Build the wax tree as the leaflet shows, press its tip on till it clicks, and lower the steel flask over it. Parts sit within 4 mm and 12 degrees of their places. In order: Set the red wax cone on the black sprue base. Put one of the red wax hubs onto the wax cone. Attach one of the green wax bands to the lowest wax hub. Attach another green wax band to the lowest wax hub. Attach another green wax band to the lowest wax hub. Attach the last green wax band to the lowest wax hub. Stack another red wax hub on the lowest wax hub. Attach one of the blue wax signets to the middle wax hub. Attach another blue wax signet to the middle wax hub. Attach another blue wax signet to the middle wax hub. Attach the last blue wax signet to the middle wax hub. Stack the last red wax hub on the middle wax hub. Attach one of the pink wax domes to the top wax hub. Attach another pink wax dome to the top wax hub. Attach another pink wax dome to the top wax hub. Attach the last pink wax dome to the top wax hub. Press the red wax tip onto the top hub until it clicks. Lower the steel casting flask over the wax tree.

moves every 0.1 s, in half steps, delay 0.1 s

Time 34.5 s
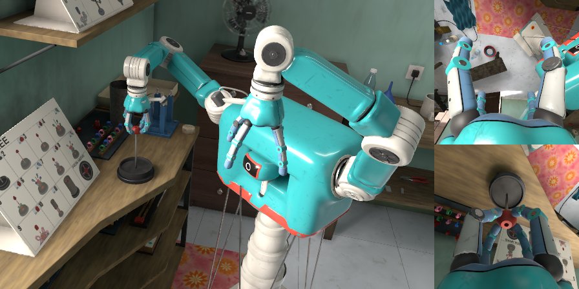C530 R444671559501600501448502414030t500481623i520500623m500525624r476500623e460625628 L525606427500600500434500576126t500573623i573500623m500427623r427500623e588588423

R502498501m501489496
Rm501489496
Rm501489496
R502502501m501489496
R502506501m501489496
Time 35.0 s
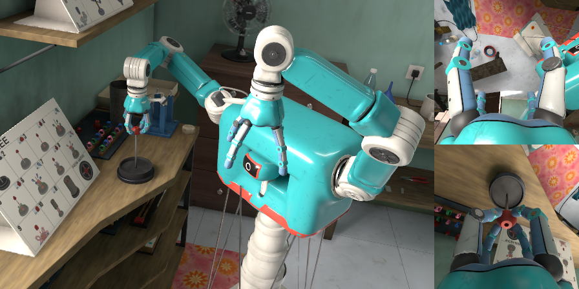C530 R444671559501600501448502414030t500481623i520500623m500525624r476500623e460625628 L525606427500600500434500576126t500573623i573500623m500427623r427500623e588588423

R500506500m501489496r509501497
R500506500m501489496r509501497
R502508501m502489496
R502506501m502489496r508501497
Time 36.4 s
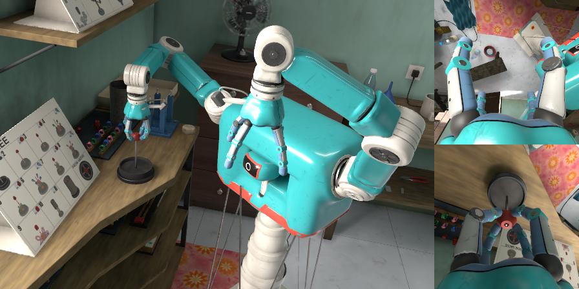C530 R444679559501600501448502415030t500481623i520500623m500524624r476500623e460625628 L525606427500600500434500576126t500573623i573500623m500427623r427500623e588588423

R502542501i494501498m502489496r508501497
R500542500498500499500i494501498m502489496r508501497
R500540500i494501498m502489496r508501497
R500530500i494501498m502489496r508501497
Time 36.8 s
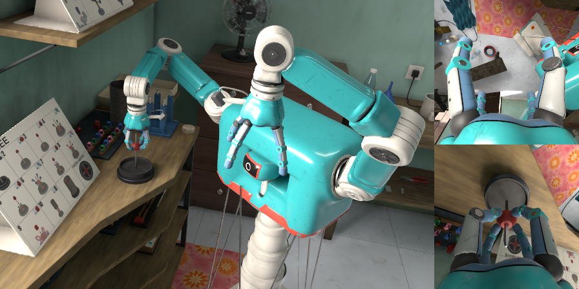C530 R444689559502600501448502415030t500480623i520500623m500524624r476500623e459627628 L525606427500600500434500576126t500573623i573500623m500427623r427500623e588588423

R502518501i494501498m502489496r508501497
R502508501i494501498m502489496r508501497
Rm502489496r508501497
Ri494501497m502489496r508501497
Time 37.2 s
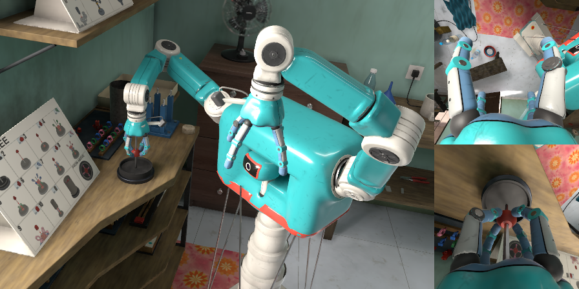C530 R444693559502600501448502414030t500480623i520500623m500524624r476500623e459628628 L525606427500600500434500576126t500573623i573500623m500427623r427500623e588588423

Ri494501497m502489496r508501497
Rt500504498i495501498m502492497r506501498
Rt500501499i498500499m501497499r502500499
Rt500499500i501500500m500501500r499500500
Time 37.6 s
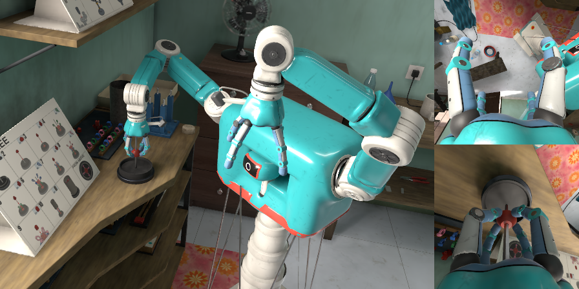C530 R444693559502600501448502414031t500480623i520500623m500525624r475500623e459628628 L525606427500600500434500576126t500573623i573500623m500427623r427500623e588588423

Rt500498500i502500500m500502500r498500500
Rt500497500i504500500m500503500r497500500
Rt500496500i505500500m500504500r496500500
Rt500494500i506500500m500502499r497500500
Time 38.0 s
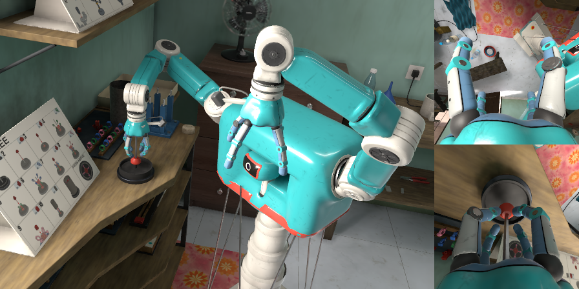C530 R444693559502600501448502414037t500477623i523500623m500528624r472500623e459628628 L525606427500600500434500576126t500573623i573500623m500427623r427500623e588588423

Rr501500500
Rm500499499r501500500
Rm500499500
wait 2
R502486501
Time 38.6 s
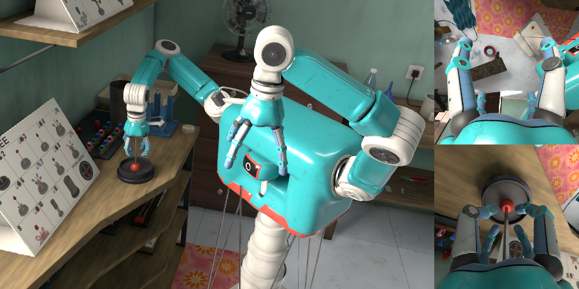C530 R444693559502600501448502414042t500472623i528500623m500528623r472500623e459628628 L525606427500600500434500576126t500573623i573500623m500427623r427500623e588588423

R502470501
R500448500
R500430500
R502420501
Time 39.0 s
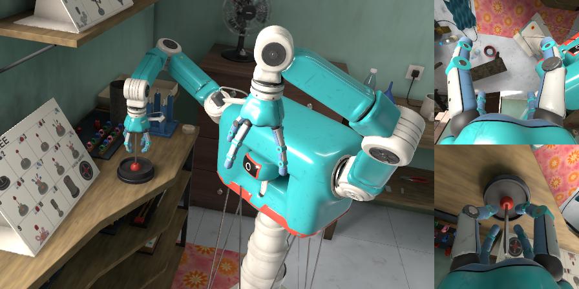C530 R444685559502600501448502415042t500472623i528500623m500528623r472500623e460626629 L525606427500600500434500576126t500573623i573500623m500427623r427500623e588588423

R502422501
R502442501
R500464500
R502482501
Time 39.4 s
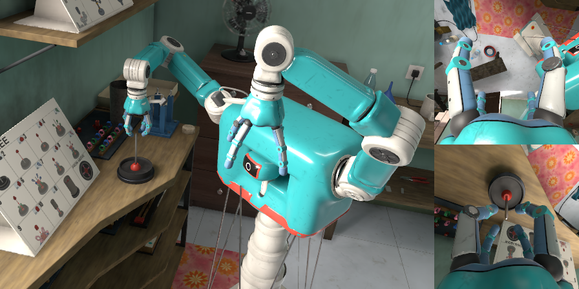C530 R444671559502600501448502414042t500472623i528500623m500528623r472500623e460625628 L525606427500600500434500576126t500573623i573500623m500427623r427500623e588588423

hold
hold
hold
B499500495
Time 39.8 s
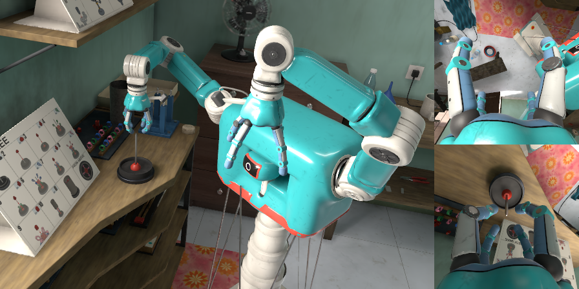C530 R444670559502600501448502414042t500472623i528500623m500528623r472500623e460625628 L525606427500600500434500576126t500573623i573500623m500427623r427500623e588588423

B496500482
B493500463
R502496507 L502496507 B491499451
B491498449
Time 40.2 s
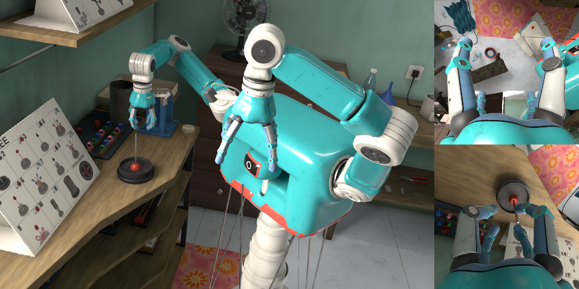C530 R449670568502600501442502418042t500472623i528500623m500528623r472500623e467625634 L521606432500600500440500580126t500573623i573500623m500427623r427500623e584588423

B492496454
B495495468
hold
R500498497 L502498497
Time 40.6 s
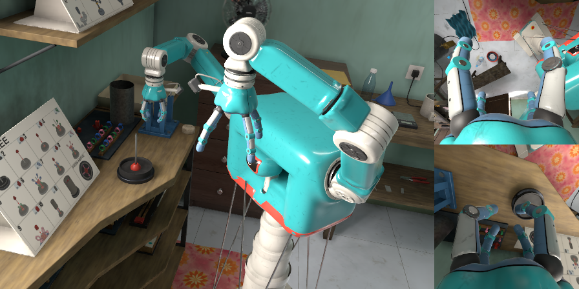C530 R455670582502600500434502425042t500472623i528500623m500528623r472500623e484624647 L512606438500600500448500586126t500573623i573500623m500427623r427500623e574588423

hold
hold
hold
hold
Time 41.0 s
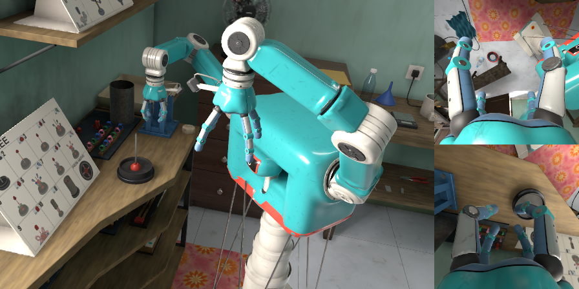C530 R456670582502600500434502425042t500472623i528500623m500528623r472500623e484625647 L513606438500600500449500586126t500573623i573500623m500427623r427500623e574588423

R490502500500502500500t500502500i498500500m500498500r502500500 B500500500
R479506504500506500500t500503499i496500499m500496499r504500499
R457514508500514500500t500502500i498500500m500498500r502500500
R437522508500522500500t500503499i497500499m500496499r504500499
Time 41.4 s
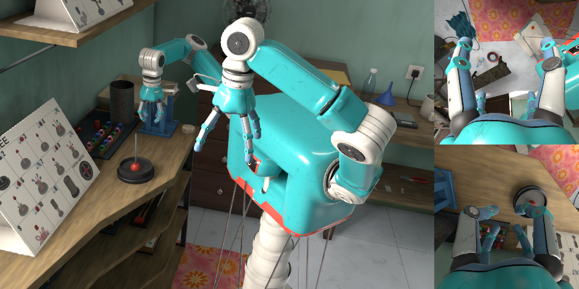C530 R450672582502600500430502429037t500474623i525500622m500525623r475500623e481626646 L512606438500600500449500586126t500573623i573500623m500427623r427500623e574588423

R419532512500530500500t500499501i501500501m500501501r499500501
R406536512500534503500t500499501i501500501r499500501
R400536513500538503500i501500501
R400534513500540503500
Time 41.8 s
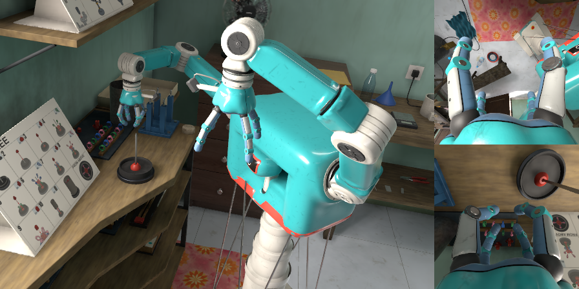C530 R433679584502600500416502445038t500474623i526500623m500525623r474500623e475633643 L512606438500600500449500586126t500573623i573500623m500427623r427500623e574588423

R399532514502540501500
R398528513500542503500
R396528512500542503500
R396526512500542503500
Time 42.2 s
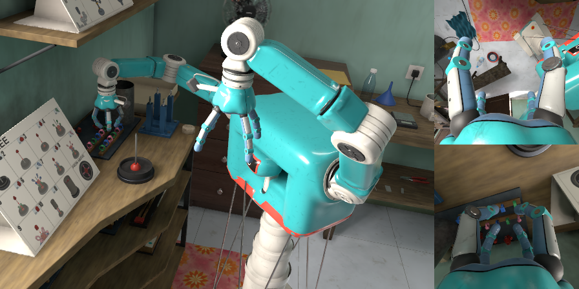C530 R408687588502600500403502477038t500474624i526500623m500526623r474500623e463645632 L512606438500600500449500586126t500573623i573500623m500427623r427500623e574588423

R396526512500542503500
R400526513500542503500
R414522511500536503500
R434518508500528503500
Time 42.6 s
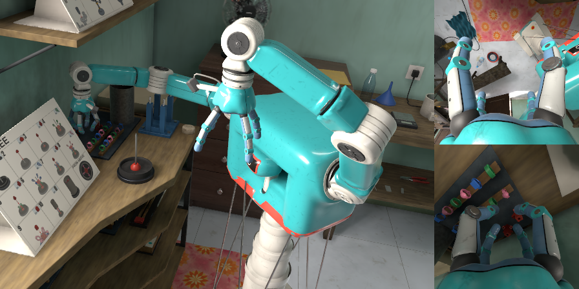C530 R388693591502600500400502505038t500474624i526500623m500526623r474500623e455650620 L512606438500600500449500586126t500573623i573500623m500427623r427500623e574588423

R458514506500516503500
R478512503500508503500
hold
hold
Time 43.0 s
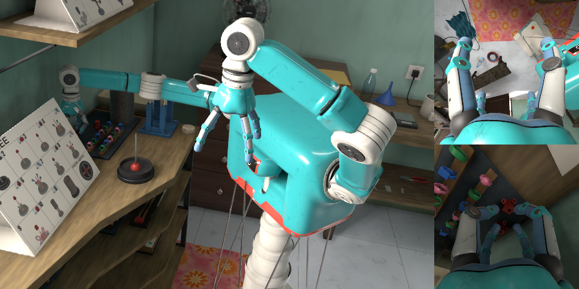C530 R380697592501600500401501516038t500474624i526500623m500526623r474500623e450651607 L512606438500600500449500586126t500573623i573500623m500427623r427500623e574588423

R502496501
hold
hold
hold
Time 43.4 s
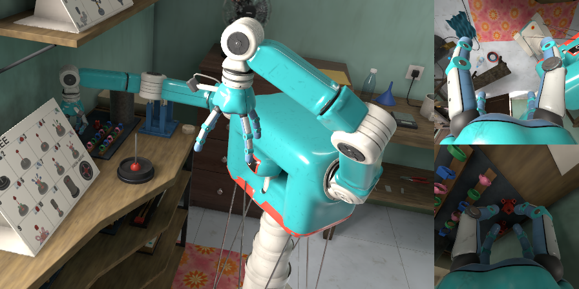C530 R380697592500600500401500516038t500474624i526500623m500526623r474500623e450651607 L512606438500600500449500586126t500573623i573500623m500427623r427500623e574588423

hold
R500504497t500506500i495500500m500494500r506500500
R496512495
R498522496t500506500i495500500m500494500r506500500
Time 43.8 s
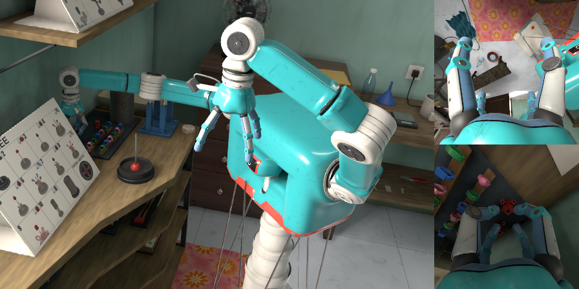C530 R380698591500600500401500516031t500478624i523500623m500522624r477500624e450651606 L512606438500600500449500586126t500573623i573500623m500427623r427500623e574588423

R500530497t500506500i495500500m500494500r506500500
R501528498t500506500i495500500m500494500r506500500
R500516500t500506500i495500500m500494500r506500500
R502506501t500506500i494500500m500494500r506500500
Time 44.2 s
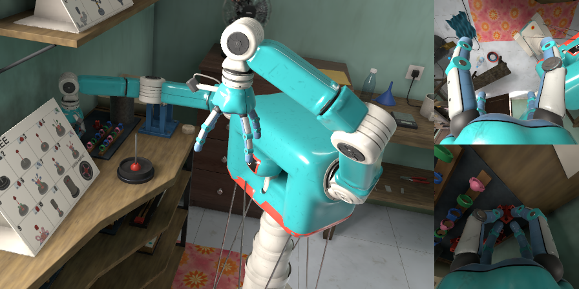C530 R379704590500600500401500516017t500485624i518500623m500516624r484500624e450654605 L512606438500600500449500586126t500573623i573500623m500427623r427500623e574588423

Rt500506499i494500499m500494499r507500499
Rt500506499i494500499m500493499r507500499
Rt500501499i495500500m500498499r501500499
Rt500503499i498500499m500495498r504500498
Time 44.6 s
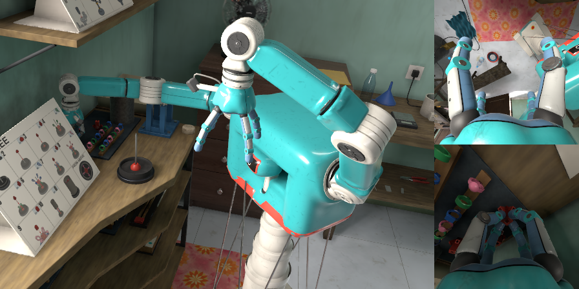C530 R380705591500600500401500516012t500488624i513500624m500513625r487500624e450655606 L512606438500600500449500586126t500573623i573500623m500427623r427500623e574588423

Rt500506496i493500496m500490495r510500495
Rt500507496
Rt500506497i495500497m500492496r508500496
R502494501t500505498
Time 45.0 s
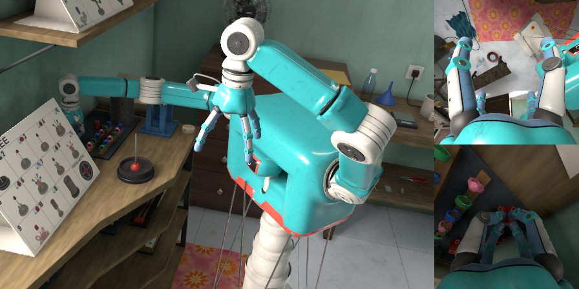C530 R380705591500600500401500516011t500489623i512500623m500513624r488500624e450655606 L512606438500600500449500586126t500573623i573500623m500427623r427500623e574588423

R503486500500498500500
R510474497500494500500
R528460486500484500500
R551450476499472502500e517480560
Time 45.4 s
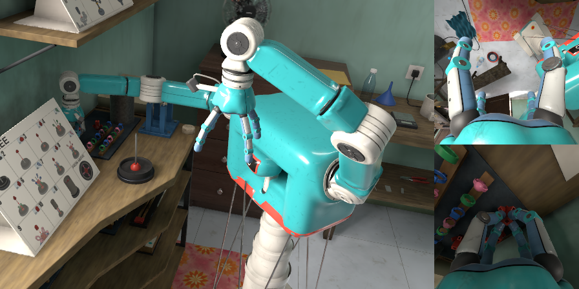C530 R382700589500600500400500510011t500488624i512500623m500513624r488500624e451653609 L512606438500600500449500586126t500573623i573500623m500427623r427500623e574588423

R570438467499460502500
R582432461498452499500t500506497i494500497m500491496r508500496
R586432455498448499500t500507497r509500496
R588432453500448500500i493500497m500490495r510500496
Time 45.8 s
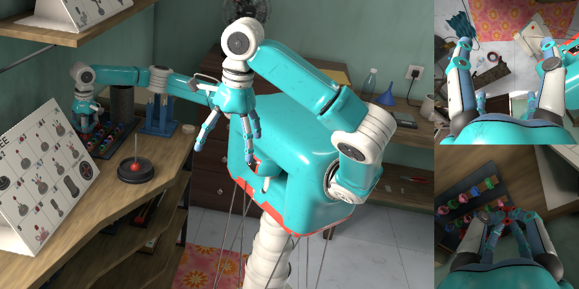C530 R398687580499600500403499476010t500489624i512500623m500513624r488500624e456647622 L512606438500600500449500586126t500573623i573500623m500427623r427500623e574588423

R589434454500450500500
R591436456498448499500r510500495e512470517
R591440456498448499500e514462515
R592442457498448499500e510464507
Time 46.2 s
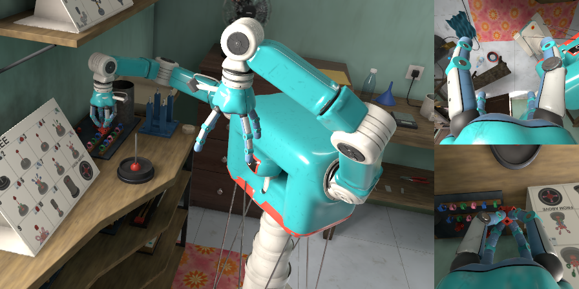C530 R418674570499600499419499441010t500489624i512500623m500513624r488500624e459641626 L512606438500600500449500586126t500573623i573500623m500427623r427500623e574588423

R594444458498448499500e507462500
R593446460500450500500e505464496
R582452464500456500500e503466492
R567464470498462499500e502474491
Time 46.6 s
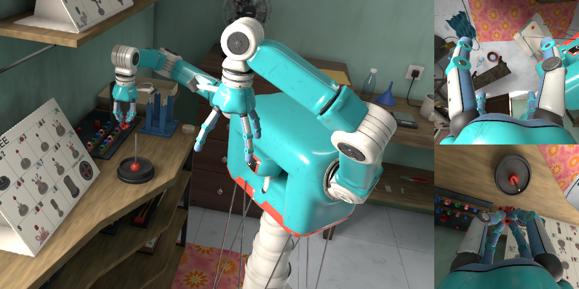C530 R437662561499600499446499416010t500489624i512500623m500513624r488500624e461633626 L512606438500600500449500586126t500573623i573500623m500427623r427500623e574588423

R544480481498476499500
R524492491498486499500
R511496496
hold
